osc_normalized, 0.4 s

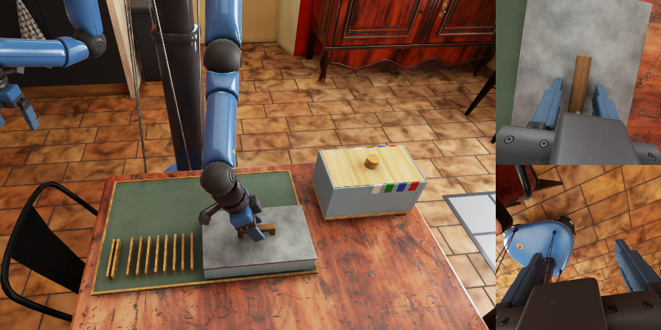R 364 -376 202, 0 0 -100, 0 -100 0, 94. L 587 352 89, -8 41 -91, 98 19 0, 42. Base. Camera 1110 353 843, -71 -4 -70, -8 100 2

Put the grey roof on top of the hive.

[0.000, 0.000, 0.000, 0.000, 0.000, 0.000, -1.00, 0.002, 0.000, -0.001, 0.000, 0.000, 0.000, 0.89, 0.000, 0.000, 0.000]
